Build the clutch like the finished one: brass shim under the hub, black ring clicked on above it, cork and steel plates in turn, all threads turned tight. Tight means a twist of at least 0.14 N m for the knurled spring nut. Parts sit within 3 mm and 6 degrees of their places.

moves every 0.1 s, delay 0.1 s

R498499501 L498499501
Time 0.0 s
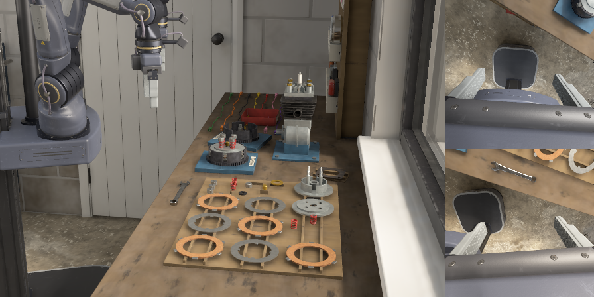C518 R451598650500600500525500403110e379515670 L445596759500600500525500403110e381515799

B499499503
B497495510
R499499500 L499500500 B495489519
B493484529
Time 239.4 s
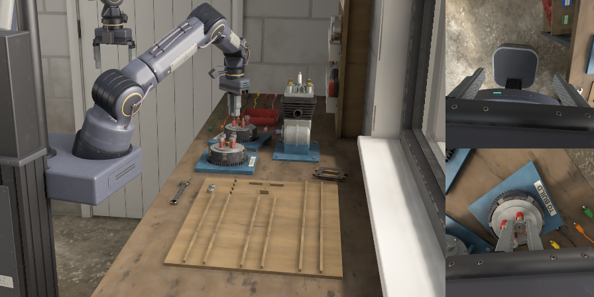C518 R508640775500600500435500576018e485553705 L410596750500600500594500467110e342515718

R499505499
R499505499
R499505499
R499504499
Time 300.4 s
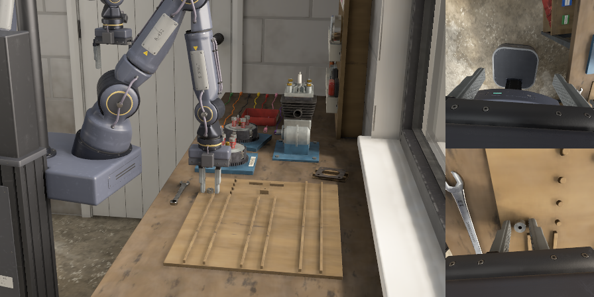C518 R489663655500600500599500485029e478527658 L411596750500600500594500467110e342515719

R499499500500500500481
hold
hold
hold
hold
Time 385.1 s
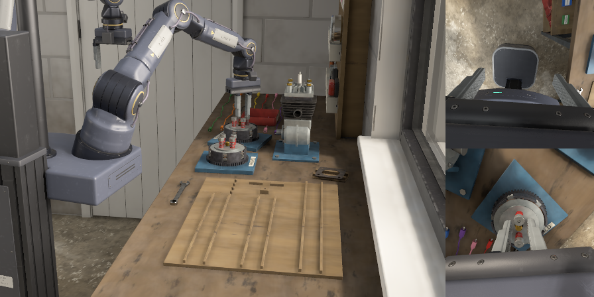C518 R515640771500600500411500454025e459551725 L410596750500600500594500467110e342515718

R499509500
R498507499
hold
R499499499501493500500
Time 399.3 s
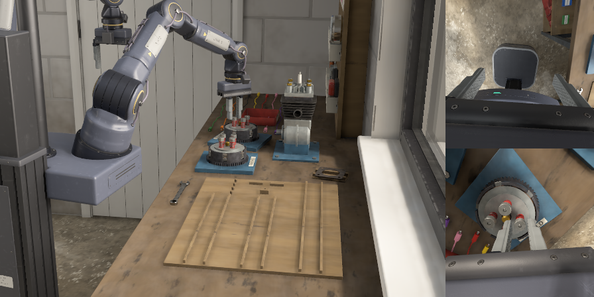C518 R508644775500600500413500451025e454552728 L410596750500600500594500467110e342515718

hold
hold
R500499499500500500475
hold
hold
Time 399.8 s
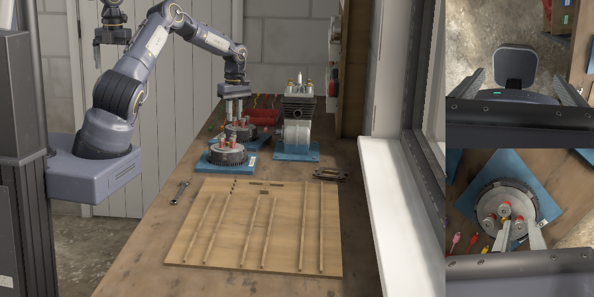C518 R507645775500600500413500451025e454552728 L410596750500600500594500467110e342515718

hold
hold
hold
R499499500500503499500
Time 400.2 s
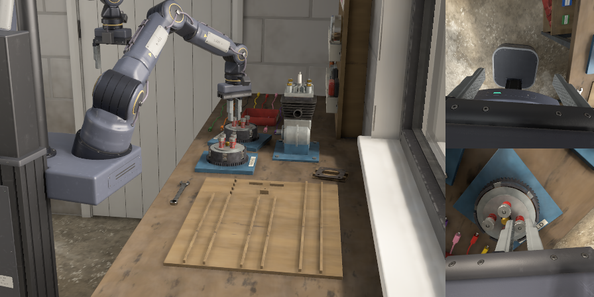C518 R507645775500600500413500451018e454552728 L410596750500600500594500467110e342515718

R499499500500517499500
R499499500501532500500
R499499499501540500500
R500499499500541500500
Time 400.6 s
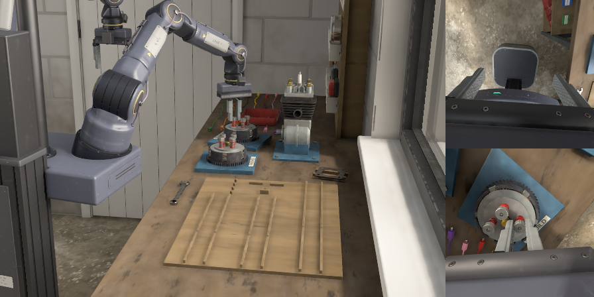C518 R507645775500600500404500472018e453553729 L410596750500600500594500467110e342515718

R500499499500537500500
R500499500500531500500
R500499499500530499500
R500499499500527499500
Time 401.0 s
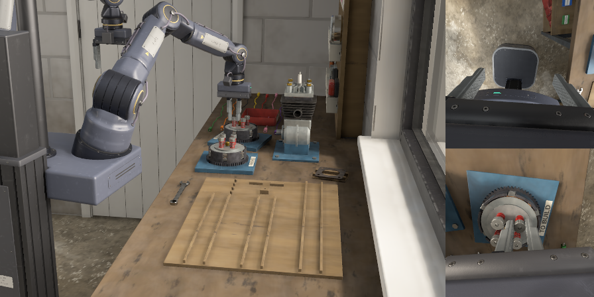C518 R507645775500600500403500525019e450555731 L410596750500600500594500467110e342515718

R499499499500517500500
R499499499500506500500
hold
hold
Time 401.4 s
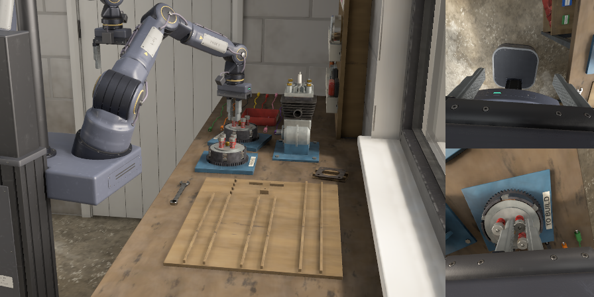C518 R507645775500600500413500549018e449556732 L410596750500600500594500467110e342515718

R500499499500500500510
R500499499500500500507
hold
hold
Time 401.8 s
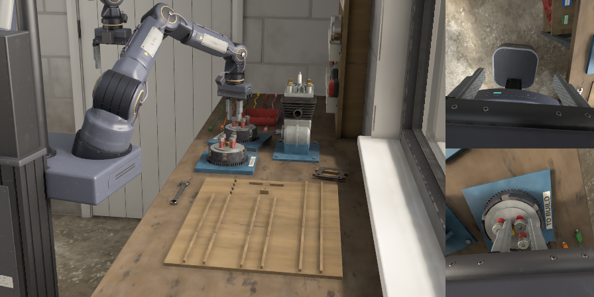C518 R508645775500600500413500549028e449556732 L410596750500600500594500467110e342515718

R499498499
R498490499
R499482499500497500500
R503481497500480500500
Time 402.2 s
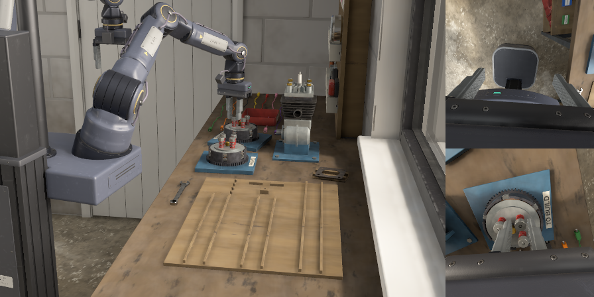C518 R508642775500600500413500548025e449555731 L410596750500600500594500467110e342515718

R509485495500463500500
R513491493500454500500
R514498492500452500500e516499493
R512506493500453500500
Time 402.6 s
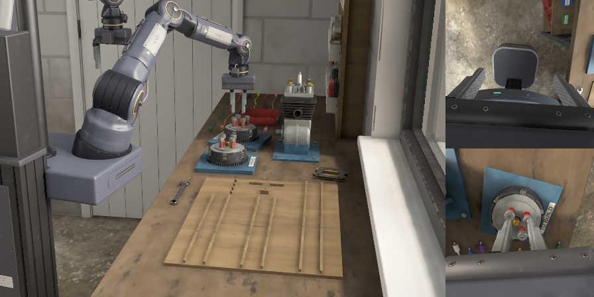C518 R512637773500600500400500497025e453551728 L410596750500600500594500467110e342515718

R509510495500459500500
R505510497500474500500
R501509498501490500500
R499509499
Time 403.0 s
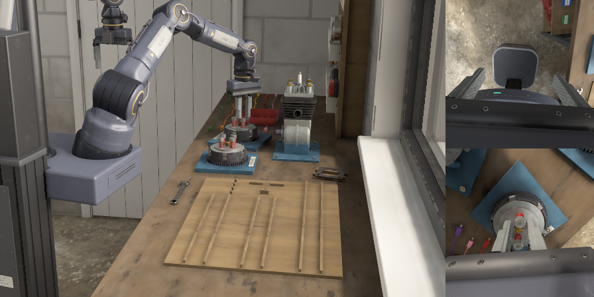C518 R515642771500600500413500451025e459552726 L410596750500600500594500467110e342515718

R499508499
R499505499
hold
hold
